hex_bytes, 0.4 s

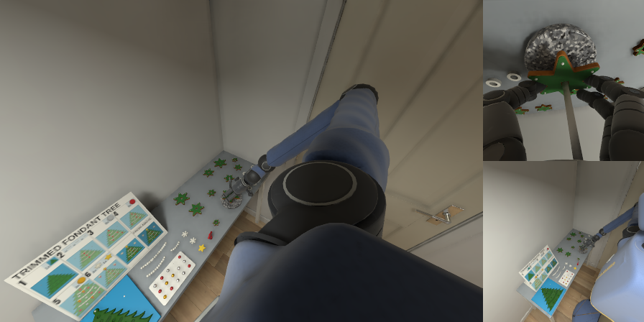R -69 834 601, -50 84 20, -60 -16 -79, 60, tips 0 -42 171, 15 44 172, -15 35 171. Base. Head -55 43. Camera 898, 0 68 73, 100 0 0

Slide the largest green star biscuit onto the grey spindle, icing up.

8777DE8B4800800800B58800800800800800800800800800800800800800800
